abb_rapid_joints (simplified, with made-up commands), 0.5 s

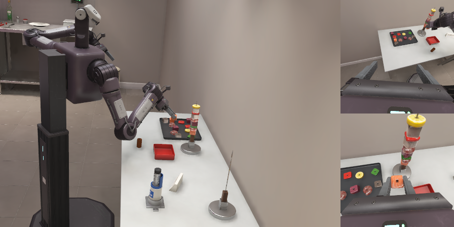R joints 10 20 -10 121 -61 -112 -75, 493 -280 186, 50 -55 -67, -66 -74 12, 32. L joints 73 115 -54 130 -50 38 -99, 397 310 374, 47 -58 -67, -78 -63 0, 110. Torso joints 756. Base. Camera -775 -1714 950, 61 70 -37, 78 -62 10
T_ROB_R: MoveAbsJ [9.8,19.7,-9.5,121.2,-61.0,-111.7,-75.3], v10, fine, tool0;
T_ROB_R: g_MoveTo 31.9;
T_ROB_L: MoveAbsJ [72.6,115.0,-53.6,130.2,-50.4,38.1,-99.4], v10, fine, tool0;
T_ROB_L: g_MoveTo 110.0;
Set_torso [755.9];
Set_base [0.0,0.0,0.0];

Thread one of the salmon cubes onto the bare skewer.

T_ROB_R: MoveAbsJ [-1.9,19.4,14.0,132.8,-60.6,-107.7,-89.6], v300, fine, tool0;
T_ROB_R: g_MoveTo 30.1;
T_ROB_L: MoveAbsJ [72.5,114.9,-53.6,130.1,-50.4,38.1,-99.4], v10, fine, tool0;
